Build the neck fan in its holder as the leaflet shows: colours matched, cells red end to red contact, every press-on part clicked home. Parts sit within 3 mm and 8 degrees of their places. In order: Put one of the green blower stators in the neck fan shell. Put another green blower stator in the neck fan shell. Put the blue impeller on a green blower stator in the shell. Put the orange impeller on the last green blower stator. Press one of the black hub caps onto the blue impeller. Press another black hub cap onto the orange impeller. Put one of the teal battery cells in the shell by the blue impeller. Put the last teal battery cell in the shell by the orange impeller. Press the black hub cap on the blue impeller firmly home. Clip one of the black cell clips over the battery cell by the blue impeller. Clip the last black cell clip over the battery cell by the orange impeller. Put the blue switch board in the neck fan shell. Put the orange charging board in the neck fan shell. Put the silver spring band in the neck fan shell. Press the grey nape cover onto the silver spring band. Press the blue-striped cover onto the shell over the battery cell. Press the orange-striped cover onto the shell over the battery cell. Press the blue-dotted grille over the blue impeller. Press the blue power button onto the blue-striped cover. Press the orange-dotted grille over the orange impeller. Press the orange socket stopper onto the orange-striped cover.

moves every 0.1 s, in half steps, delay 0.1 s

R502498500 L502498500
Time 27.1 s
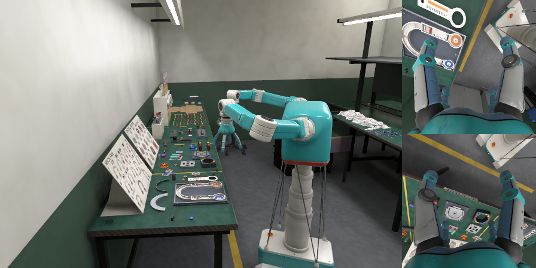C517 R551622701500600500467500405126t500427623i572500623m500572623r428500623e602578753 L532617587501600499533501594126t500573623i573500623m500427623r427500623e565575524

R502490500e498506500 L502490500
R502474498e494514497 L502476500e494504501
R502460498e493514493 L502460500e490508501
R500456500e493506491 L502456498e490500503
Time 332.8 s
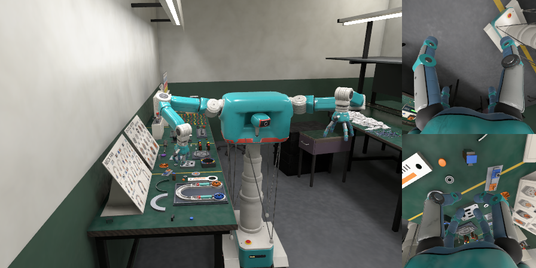C517 R466650621485595529459468585030t500476622i519500621m500519621r481500621e440567663 L680607596501600501400501495126t500573623i573500623m500427623r427500623e725574647

R491498515t500497502i508500503m500508503r492500503
R497498506502498500500
hold
hold
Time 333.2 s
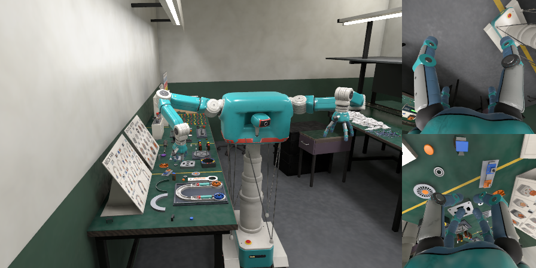C517 R464651624485594531457466583033t500476623i522500623m500522623r478500623e440566664 L680607596501600501400501495126t500573623i573500623m500427623r427500623e725574648

hold
hold
R500498502
B502500500
B507500500
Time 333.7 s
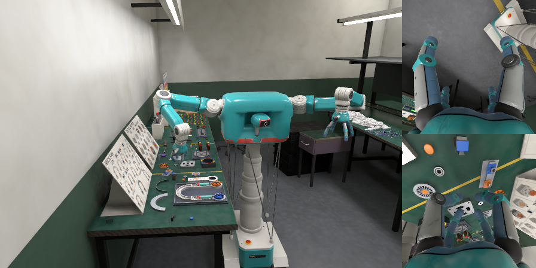C517 R464650624485594531457466583035t500476623i524500623m500524623r476500623e440566664 L680607596501600501400501495126t500573623i573500623m500427623r427500623e725574647

B514500500
B522500500
B530500500
B537500500
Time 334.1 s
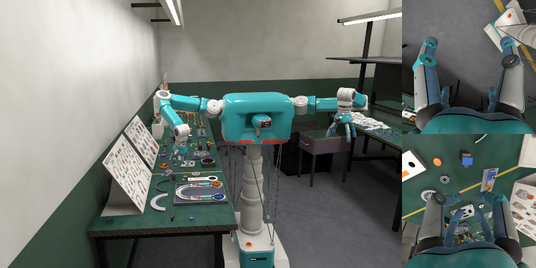C517 R464650613485594530457466583035t500476623i524500623m500524623r476500623e441566655 L680607585501600501400501495126t500573623i573500623m500427623r427500623e726574638

B544500500
B550500500
B555500501
B560500501
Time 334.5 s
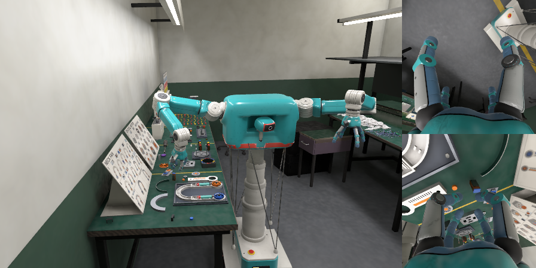C517 R465651591485594531457466583035t500476623i524500623m500524623r476500623e442566634 L681607563501600501400501495126t500573623i573500623m500427623r427500623e727574617

B564500501
B568500501
B570500501
B572500501
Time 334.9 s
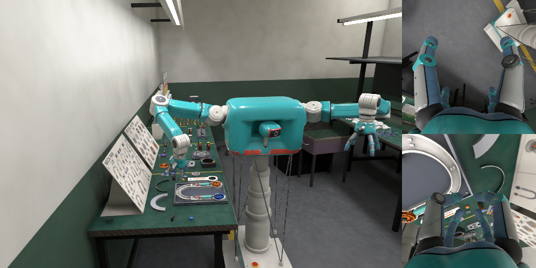C517 R467651561485594531457466583035t500476623i524500623m500524623r476500623e443566605 L683607533501600501400501495126t500573623i573500623m500427623r427500623e728574588

B573500501
B572500502
B571500502
B568501501
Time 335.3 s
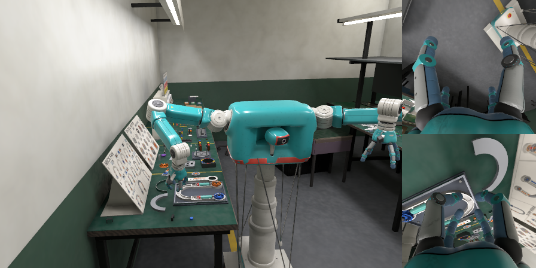C517 R468651530484594531456466583035t500476623i524500623m500524623r476500623e444566574 L684607502501600501400501495126t500573623i573500623m500427623r427500623e730574558

B566501501
B562501499
B558501498
B552500498
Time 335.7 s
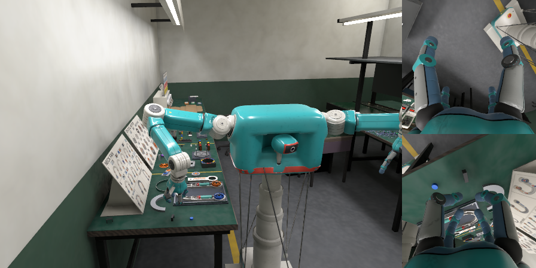C517 R470651503484594531456466583035t500476623i524500623m500524623r476500623e446566546 L686607477501600501400501495126t500573623i573500623m500427623r427500623e731574532

B546500498
B540500498
B534500498
B526500498
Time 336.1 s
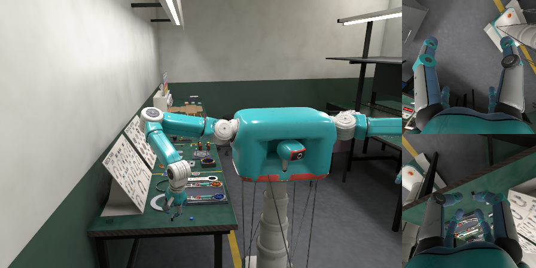C517 R471651488484594531456466583035t500476623i524500623m500524623r476500623e447566529 L687607462501600501400501495126t500573623i573500623m500427623r427500623e732574514

B518500498
R500496504498500500500 B510500499
hold
hold
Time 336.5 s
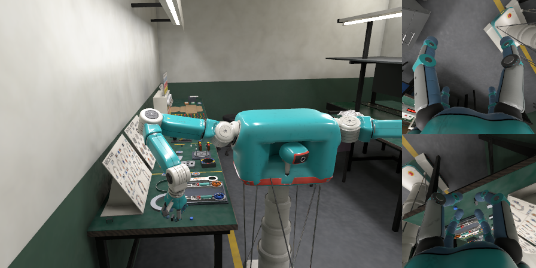C517 R471651483484594530456466583035t500476623i524500623m500524623r476500623e447566524 L687607457501600501400501495126t500573623i573500623m500427623r427500623e732574508

hold
hold
R477498506
R452498516
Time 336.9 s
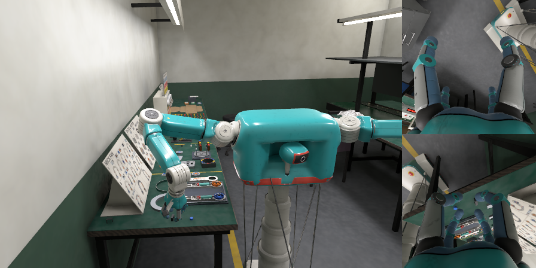C517 R469651484484594530456466583035t500476623i524500623m500524623r476500623e447565525 L687607457501600501400501495126t500573623i573500623m500427623r427500623e732574508

R425498523
R407498525
R397496528
R395496528
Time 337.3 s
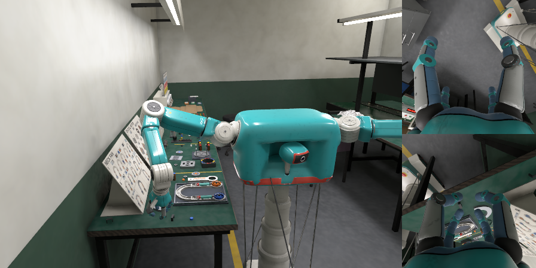C517 R450651489484594530456466583035t500476623i524500623m500524623r476500623e449557532 L687607457501600501400501495126t500573623i573500623m500427623r427500623e732574508

R393498530
R395498528
R395498528498498500500
R395498528
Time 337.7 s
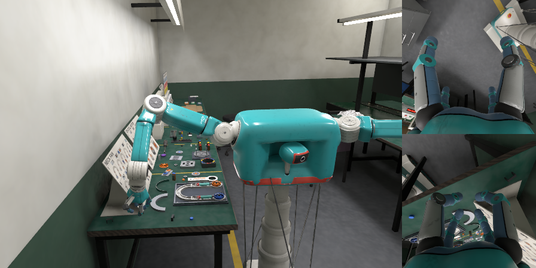C517 R427651496484594530456466583035t500476623i524500623m500524623r476500623e450553535 L687607457501600501400501495126t500573623i573500623m500427623r427500623e732574509

R395496528
R395498528
R397504528
R409514525
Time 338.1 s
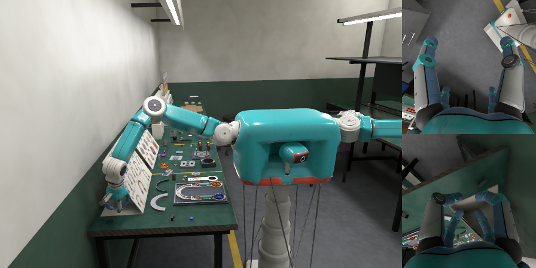C517 R405651502484594530455466583035t500476623i524500623m500524623r476500623e449557534 L687607457501600501400501495126t500573623i573500623m500427623r427500623e732574509

R442524517
R479532506
R496526502
R500516500
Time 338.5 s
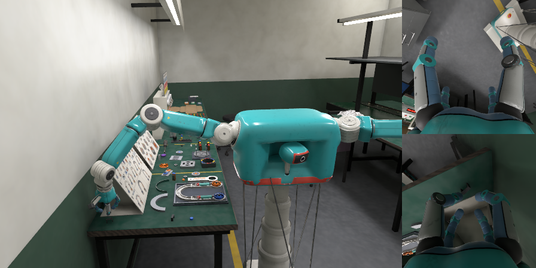C517 R397657505484594530455466583035t500476623i524500623m500524623r476500623e447563531 L687607457501600501400501495126t500573623i573500623m500427623r427500623e732574509

R500508500
hold
hold
hold
R500498500
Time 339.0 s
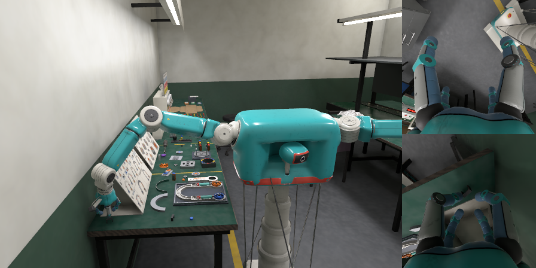C517 R397658505484594530455466583035t500476623i524500623m500524623r476500623e447564531 L687607457501600501400501495126t500573623i573500623m500427623r427500623e732574509

hold
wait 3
R502498498
hold
hold
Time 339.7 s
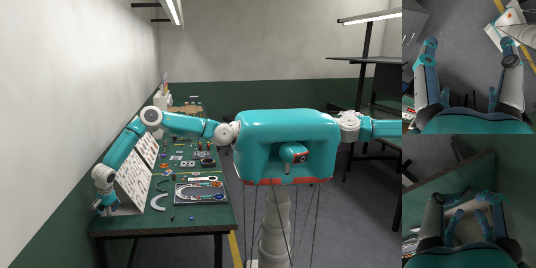C517 R397658504484594530455466583035t500476623i524500623m500524623r476500623e447564531 L687607457501600501400501495126t500573623i573500623m500427623r427500623e732574508

hold
R500498502498486496500t500502499i498500499m500498499r502500499
R498500504495472489500t500509497i487500495m500487495r513500495
R497500508492456483500t500502499i497500499m500497499r503500499
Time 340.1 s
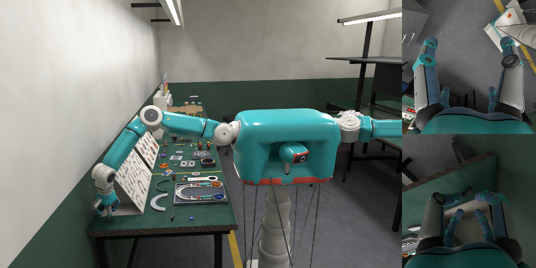C517 R397659504485595527446469578029t500478622i521500622m500521622r479500622e447563531 L687607457501600501400501495126t500573623i573500623m500427623r427500623e732574508

R497500508490444477500t500508497i488500495m500488495r512500495
R497500510488438475500t500498502i504500503m500504503r496500503
R497502508488440475500t500504499i495500498m500495498r505500498
R495500508490450479500t500495502i506500503m500506503r494500503
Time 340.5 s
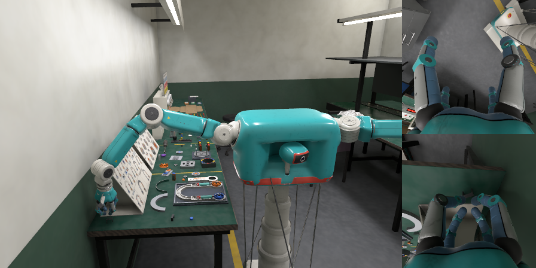C517 R397659506493599515414487550021t500482622i516500621m500516621r484500621e447562533 L687607457501600501400501495126t500573623i573500623m500427623r427500623e732574509

R498500504493462485500t500497501i505500502r495500502
R500500502495476491500t500497502
R500500502497486494500
R500498502498492496500
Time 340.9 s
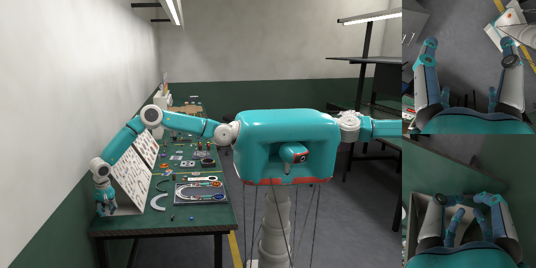C517 R397660506499600510405496532028t500479623i521500623m500520623r479500623e447563533 L687607457501600501400501495126t500573623i573500623m500427623r427500623e732574509

R500498502500496498500
hold
hold
hold
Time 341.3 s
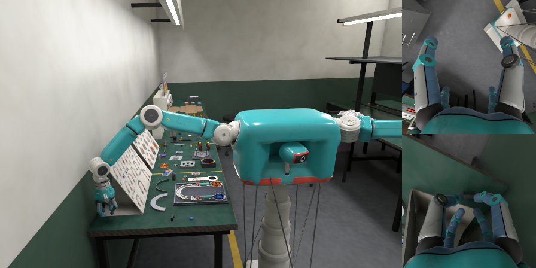C517 R397660506499600510405497530028t500479623i521500623m500520623r479500623e447563532 L687607457501600501400501495126t500573623i573500623m500427623r427500623e732574509

R500506504
R497516508
R497526512500502500500
R497530512
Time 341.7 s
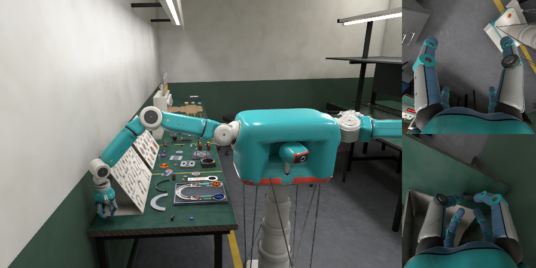C517 R396663508499600510405497530028t500479623i521500623m500520623r479500623e446565532 L687607457501600501400501495126t500573623i573500623m500427623r427500623e732574509

R497532508
R498528504
R500520502
R500512502
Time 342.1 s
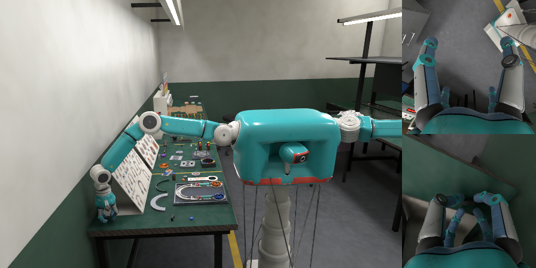C517 R396670509500600510405497531028t500479623i521500623m500520623r479500623e445569531 L687607457501600501400501495126t500573623i573500623m500427623r427500623e732574509

hold
R500500500
hold
hold
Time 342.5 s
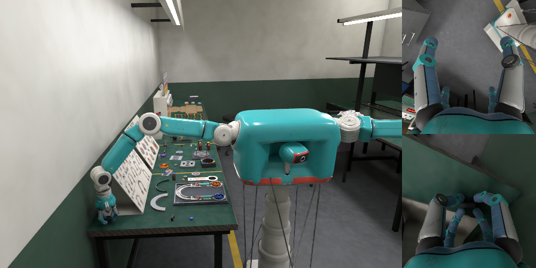C517 R396671509500600510405496531028t500479623i521500623m500520623r479500623e445570531 L687607457501600501400501495126t500573623i573500623m500427623r427500623e732574509

Rt500505500i496500500m500496500r504500500
hold
Rt500505500i495500500r505500500
Rt500505500i495500500m500496500r505500500
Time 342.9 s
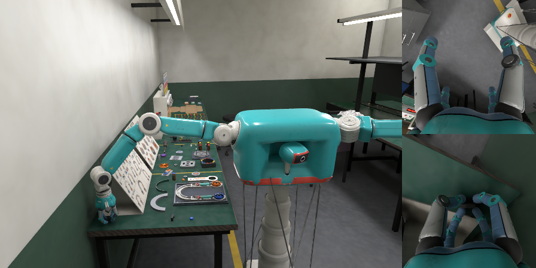C517 R396671508500600510405497531020t500484623i518500623m500517623r482500623e445570531 L687607457501600501400501495126t500573623i573500623m500427623r427500623e732574509

Rt500505500i495500500m500496500r505500500
Ri495500500m500496500r503500500
Rt500502499i498500499m500499499r502500499
Rt500505497i494500496m500494497r507500496
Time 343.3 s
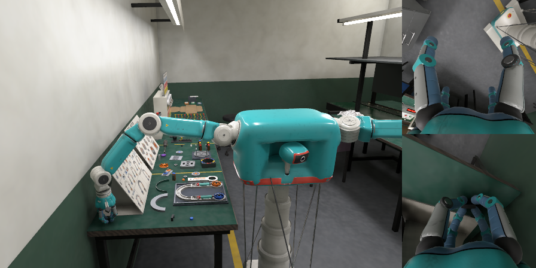C517 R396670508499600510405496531015t500487624i515500624m500515623r484500624e445570531 L687607457501600501400501495126t500573623i573500623m500427623r427500623e732574509

Rt500506496i492500495m500492496r510500495
Rr509500496
hold
Ri494500497
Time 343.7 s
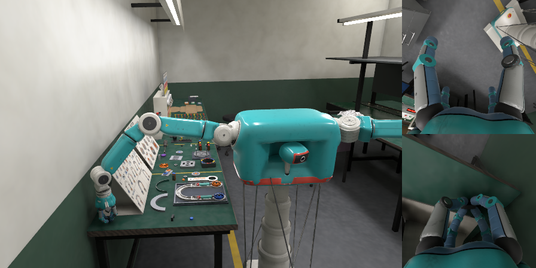C517 R396670508499600510405496531013t500488622i513500622m500514622r486500623e445570531 L687607457501600501400501495126t500573623i573500623m500427623r427500623e732574509

Rt500504498r507500497
hold
hold
R500490502
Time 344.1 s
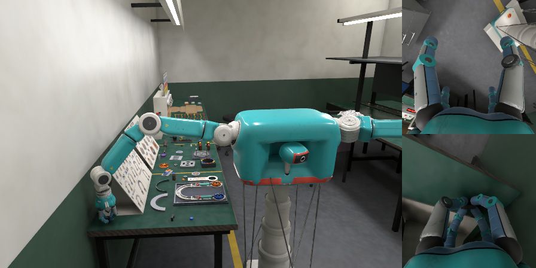C517 R396670508500600510405497531013t500488622i513500622m500514622r486500623e445570531 L687607457501600501400501495126t500573623i573500623m500427623r427500623e732574509

R502478498
R510448481
R522424464500498500500
R550428461500488500500
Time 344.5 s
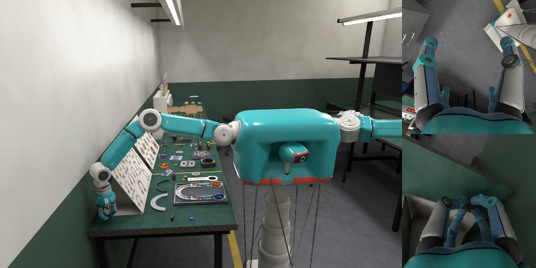C517 R398661504499600510405496530013t500488622i513500622m500514622r486500623e447563532 L687607457501600501400501495126t500573623i573500623m500427623r427500623e732574509

R578448465500476500500
R593464469500470500500
R597474471498470498500e518456522
R601480470498468498500e514468517
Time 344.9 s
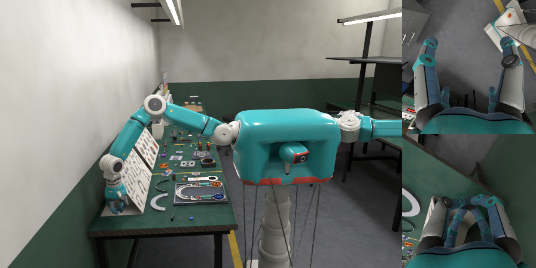C517 R416652497497600509401496511013t500488622i513500622m500514622r486500623e451551536 L687607457501600501400501495126t500573623i573500623m500427623r427500623e732574509

R600484465500468500500e511478511
R598490461500470500500
R597496457500472498500
R595498455500472498500
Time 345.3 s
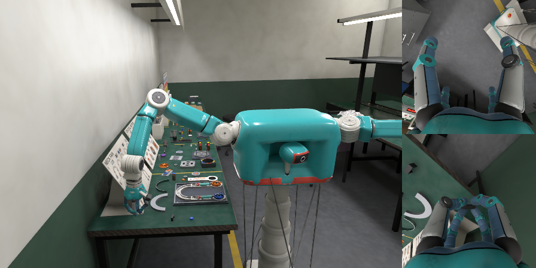C517 R440650486496600508401497485013t500488622i513500622m500514622r486500623e453548537 L687607457501600501400501495126t500573623i573500623m500427623r427500623e732574509

R593498455500472500500
R593498453500470500500
R593498451500470500500
R591498448500470500500
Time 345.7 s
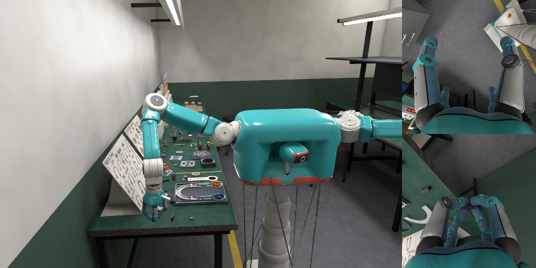C517 R458650477494600507406496467013t500488622i513500622m500514622r486500623e450555532 L687607457501600501400501495126t500573623i573500623m500427623r427500623e732574509

R589500448500472500500
R589498448500472500500
R593498451500470500500
R595498455500470500500t500504499i494501498m500492496e503574430
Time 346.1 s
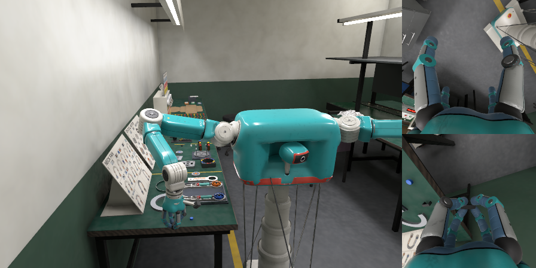C517 R478650465492600505415496447013t500488622i513500622m500514622r486500623e447571521 L687607457501600501400501495126t500573623i573500623m500427623r427500623e732574509

R594498459500472500500e516568421
R596498463500472502500
R596500465500472502500
R577498471500478500500
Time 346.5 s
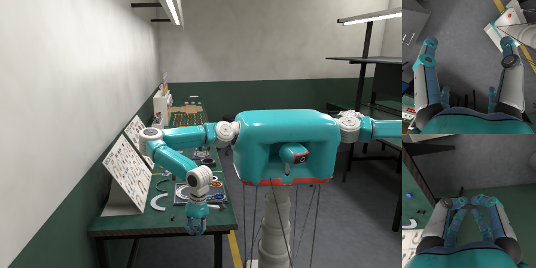C517 R499651456490599504428496430012t500488623i514500623m500514622r486500623e451585504 L687607457501600501400501495126t500573623i573500623m500427623r427500623e732575509

R554498481500484500500
R533498489500490500500
R516498496500494500500
R506498499
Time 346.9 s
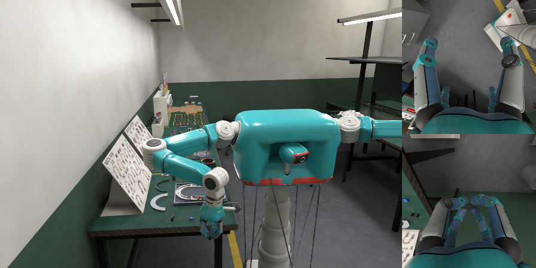C517 R507651453490599503434496425012t500488623i514500623m500514622r486500622e455590496 L687607457501600501400501495126t500573623i573500623m500427623r427500623e732575509

hold
hold
hold
hold
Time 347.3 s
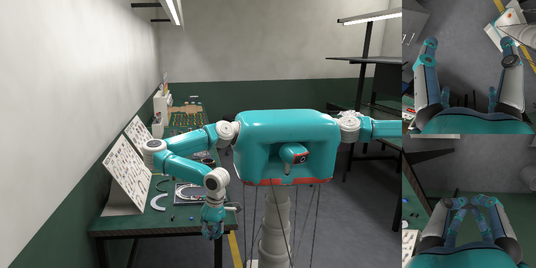C517 R507651453490599503435496424012t500488623i514500623m500514622r486500623e455590496 L687607457501600501400501495126t500573623i573500623m500427623r427500623e732575508

hold
R498496504
hold
R500498502
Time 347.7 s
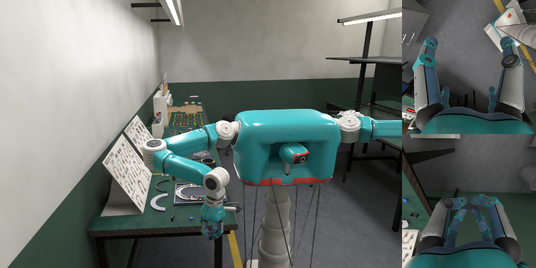C517 R507650453490599503435496424012t500488623i514500623m500514622r486500623e455590497 L687607457501600501400501495126t500573623i573500623m500427623r427500623e732575508

hold
hold
Rt500505497i493500497m500494497 B498500500
B492500500
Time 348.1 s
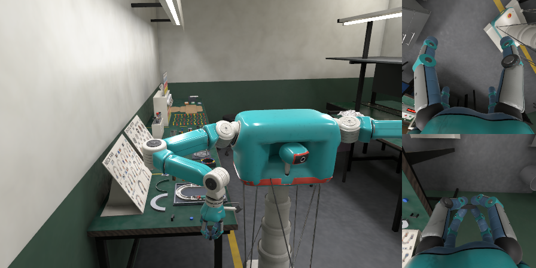C517 R507651454490599503435496424012t500488623i513500623m500514622r486500622e455590497 L687607457501600501400501495126t500573623i573500623m500427623r427500623e732575509

B482500500
B471500499
B462500498
B454500498
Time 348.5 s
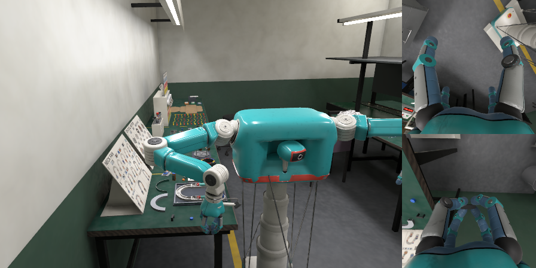C517 R507651465490599503435496424012t500488623i513500623m500514622r486500622e455590508 L687607469501600501400501495126t500573623i573500623m500427623r427500623e732575521

B447500498
B441501498
B435501498
B431500499
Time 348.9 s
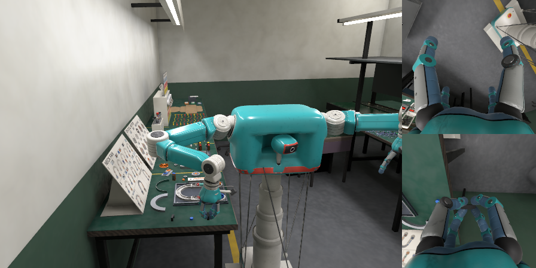C517 R505651490490599503435496424012t500488623i513500623m500514622r486500622e453590534 L685607493501600501400501495126t500573623i573500623m500427623r427500623e730575545

B430500500
B432500500
B433500500
B436500500
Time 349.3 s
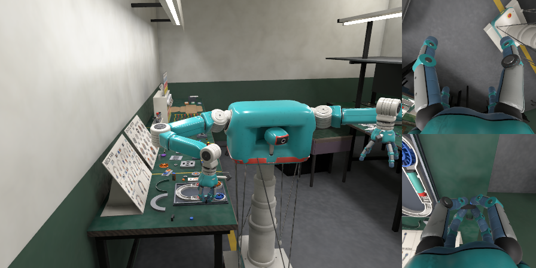C517 R504651519490599503435496424012t500488623i513500623m500514622r486500622e452590563 L684607523501600501400501495126t500573623i573500623m500427623r427500623e729575575

B440500500
B448500500
B456500500
B463500500
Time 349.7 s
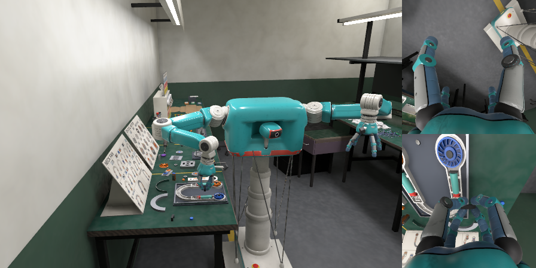C517 R502651542490599503435496424012t500488623i513500623m500514622r486500622e451590586 L682607546501600501400501495126t500573623i573500623m500427623r427500623e728575597

B473500500
B483500500
hold
hold
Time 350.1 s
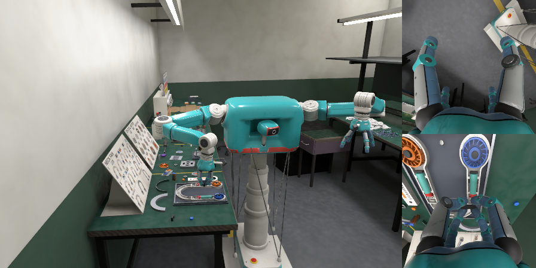C517 R502650551490599503435496424012t500488623i513500623m500514622r486500622e450590594 L682607554501600501400501495126t500573623i573500623m500427623r427500623e727575605

hold
hold
hold
hold
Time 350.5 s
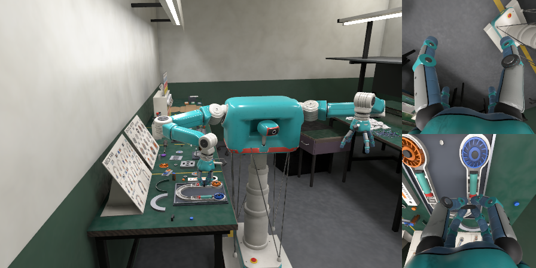C517 R502651550490599503435496424012t500488623i513500623m500514622r486500622e450590594 L682607554501600501400501495126t500573623i573500623m500427623r427500623e727575605

R500500500
R502506498
R502514496500502500500
R503526492
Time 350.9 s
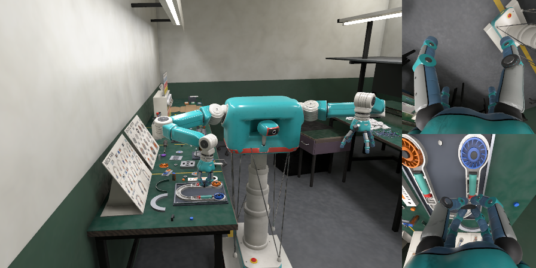C517 R502652550490599503434496425012t500488623i513500623m500514622r486500622e451591593 L682607554501600501400501495126t500573623i573500623m500427623r427500623e727575605

R503534490500504498500
R503532494
R500524500
R500514502t500504498i493500496m500493497r506500497
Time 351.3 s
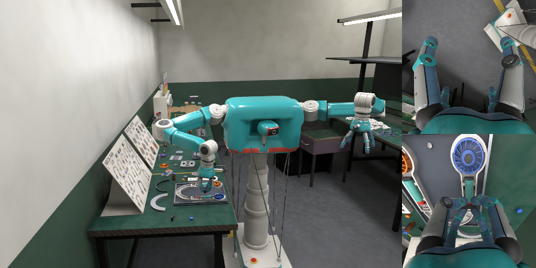C517 R503659548491600504433497426012t500488623i513500623m500514622r486500622e452595592 L682607554501600501400501495126t500573623i573500623m500427623r427500623e727575605

R502506502
R500502500
hold
R500500502
